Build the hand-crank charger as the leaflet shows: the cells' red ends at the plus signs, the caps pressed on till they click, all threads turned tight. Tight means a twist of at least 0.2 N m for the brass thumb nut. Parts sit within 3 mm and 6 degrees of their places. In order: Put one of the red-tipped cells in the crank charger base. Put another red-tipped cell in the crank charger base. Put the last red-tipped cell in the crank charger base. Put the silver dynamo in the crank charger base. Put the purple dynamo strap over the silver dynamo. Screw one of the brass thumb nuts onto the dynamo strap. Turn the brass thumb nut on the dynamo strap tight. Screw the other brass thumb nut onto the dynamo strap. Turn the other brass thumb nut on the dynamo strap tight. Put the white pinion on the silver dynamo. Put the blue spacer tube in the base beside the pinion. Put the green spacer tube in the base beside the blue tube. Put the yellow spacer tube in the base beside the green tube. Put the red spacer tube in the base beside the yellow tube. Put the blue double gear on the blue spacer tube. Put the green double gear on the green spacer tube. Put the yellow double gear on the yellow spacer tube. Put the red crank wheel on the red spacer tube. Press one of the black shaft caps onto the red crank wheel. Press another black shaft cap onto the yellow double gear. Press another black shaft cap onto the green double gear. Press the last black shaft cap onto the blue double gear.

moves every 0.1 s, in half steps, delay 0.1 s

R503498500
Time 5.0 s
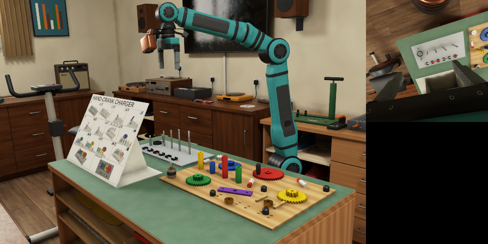C513 R484522629500600500561500421110

R503498500 E493510
E478535
E457568
E441593
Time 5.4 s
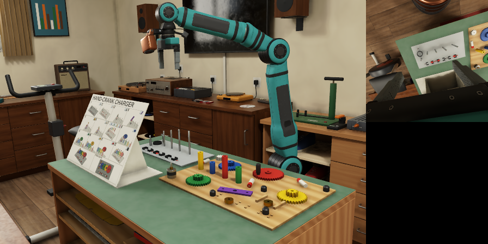C513 R484522629500600500561500421110

E436600
E446584
E466554
hold
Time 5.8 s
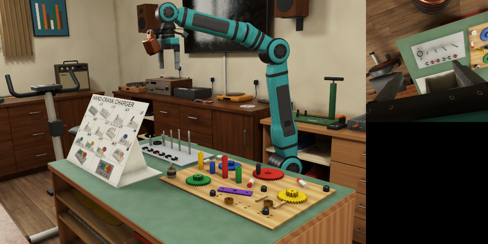C513 R484522629500600500561500421110

hold
hold
hold
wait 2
R490498477499500502496
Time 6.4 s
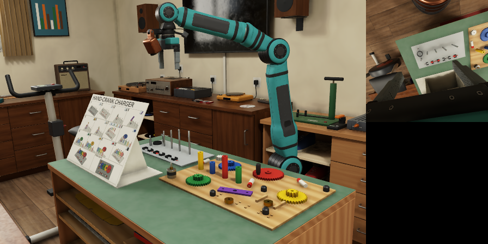C513 R484522629500600500561500421110

R475500450496500505489
R454502412495500509500
R439504382493500512492
R428502361492500514500
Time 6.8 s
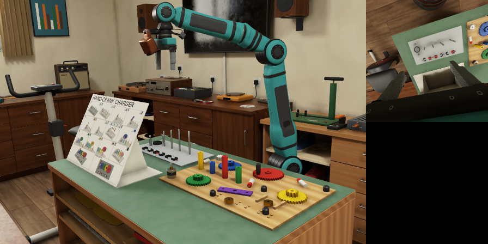C513 R478523617496600498561501421091

R424504350490500513492
R419504346489500514500
R419504347489500514492
R419504346491500515500
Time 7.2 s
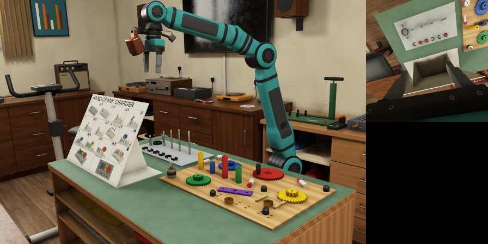C513 R465524593489599493561501421075

R419504347491500515492
R420504348491500515500
R422504352489500514495
R430504365490500513500
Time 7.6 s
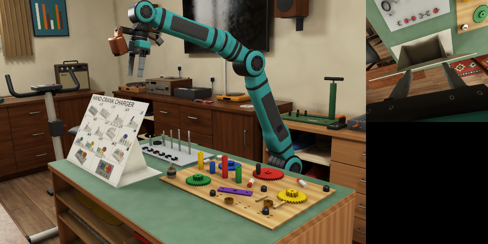C513 R451525568481598488561502421062

R440504384491500511500
R456502413493500510500
R471498440
R483496467
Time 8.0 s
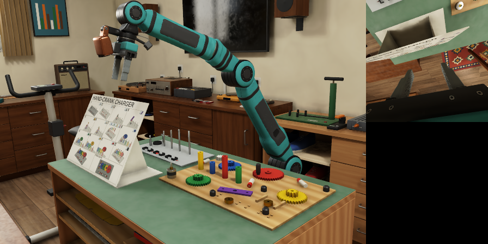C513 R442526551476596484561502421062

R494498485499500502497
R498498496499500502497
hold
hold
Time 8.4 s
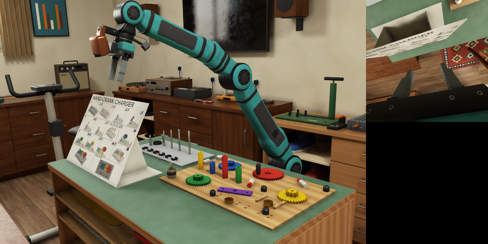C513 R441526549475596484561502421059

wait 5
R506496502
hold
hold
hold
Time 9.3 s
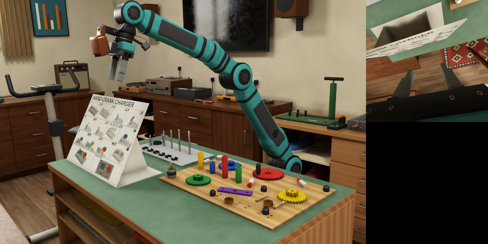C513 R441526549475595484561502421059

hold
R531504506502498497500
R563514510504496495495
R608528517509494492500
R638544521510492490496
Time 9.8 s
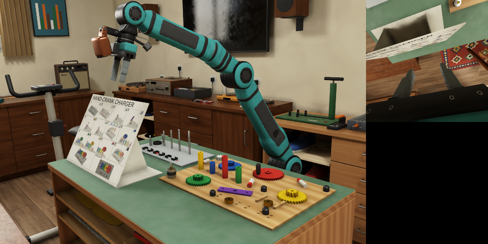C513 R447527550477596485562502421054

R648572523512492489500
R649594523511490486496
R644610524512492486500
R641616523509490487495
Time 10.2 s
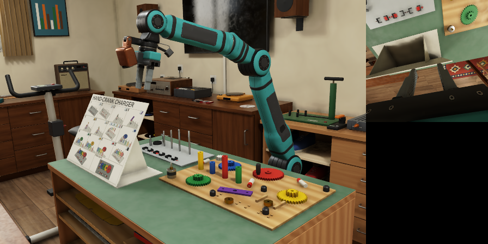C513 R470539554484598490566503425046

R636620521509492487500
R631626522508492488496
R621634520508492488500
R612642518507492490496
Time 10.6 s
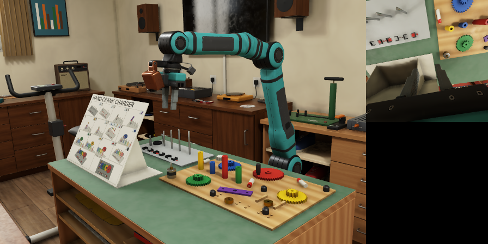C513 R492560557491599495569502428037

R606644517507494490500
R599644517507494490497
R590632515506494492500
R575616514503496492500
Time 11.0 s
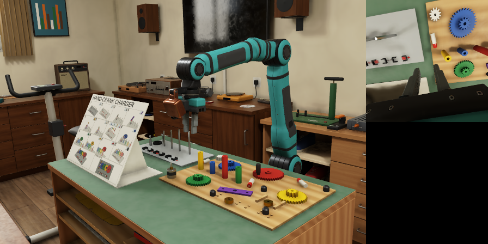C513 R509584559497600499572502431030

R554588510503496494500
R531564507502498496500
R514536503
hold
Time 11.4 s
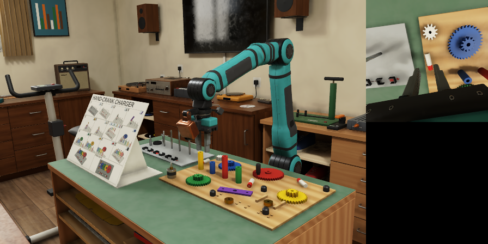C513 R518599561500600500574501432030

hold
R501498501
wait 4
R500498500
hold
hold
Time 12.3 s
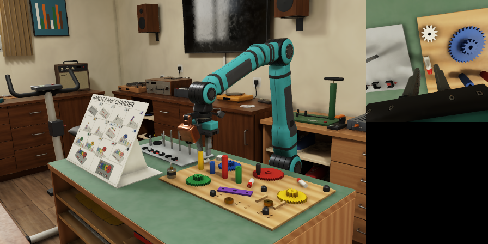C513 R518600561500600500574500432030

R501516499
R502534496500502500500
R502546496
R500544497
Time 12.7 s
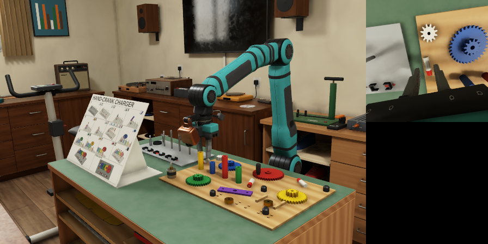C513 R518605560500600500573500432030

R500528500
R501512501
hold
hold
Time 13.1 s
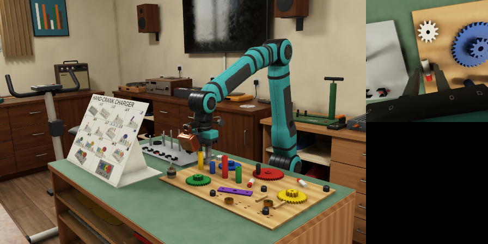C513 R518609560500600500573500432030

hold
R501498501500500500470
hold
hold
hold
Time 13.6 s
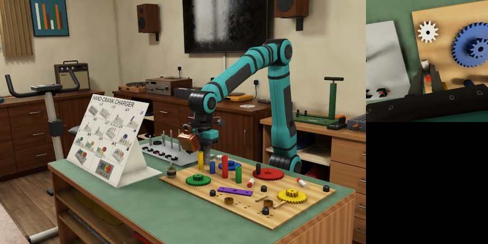C513 R518609560500600500573500432013

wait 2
R481492512499474499500
R460486524499448499500
R437480537497420500500
R428476544497408500500
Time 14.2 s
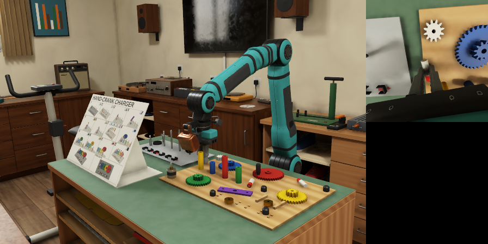C513 R514608562501600500583499445013

R425474546498402501500
R422476547498398501500
R421478547498398500500
R422480546498398500500
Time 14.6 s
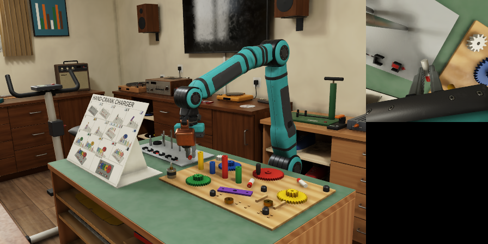C513 R502604569501600499600499497013

R424482547496398500500
R428488545496402501500
R443502535497422501500
R461514523499448502500
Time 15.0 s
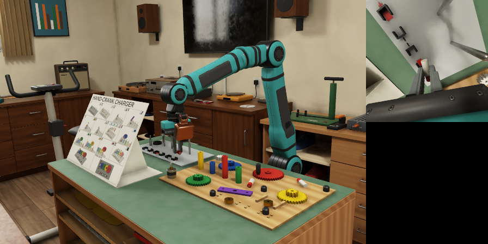C513 R489602576502600497586500551013

R481514511500474500500
hold
R500500503500496500500
hold
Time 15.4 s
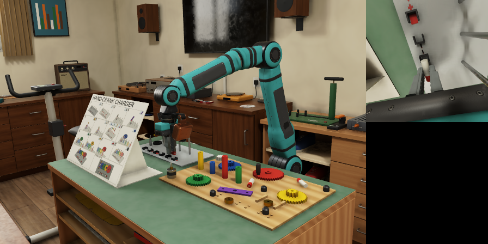C513 R485604578503600497576500565013

R502498501
hold
hold
R502500501502500501500
R502502501
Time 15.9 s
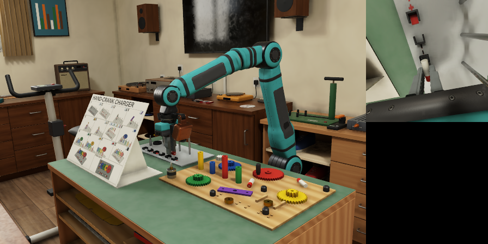C513 R485604578502600498576500565013

R502506501500498503500
R500508500
R502510501
R502510501
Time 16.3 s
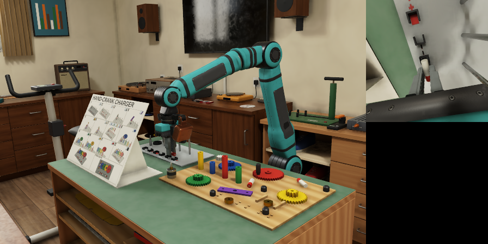C513 R485605578501600498575501566013

R502510501
R502510501
R503510500
R503508500
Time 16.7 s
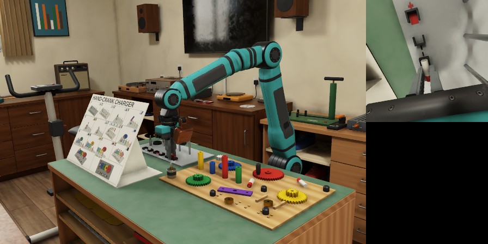C513 R485607578501600498575501566013

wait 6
R503500500
hold
hold
R502500501500500500510
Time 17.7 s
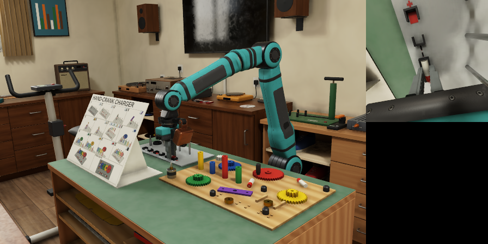C513 R485608578501600498575501566013

R502498501500500500509
hold
hold
hold
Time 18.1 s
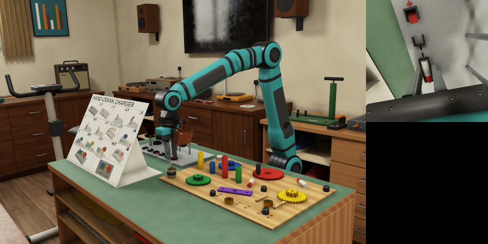C513 R485609578501600498575501566022

hold
R504472498
R511446494
R533422478500504500500
R558414461500510500500
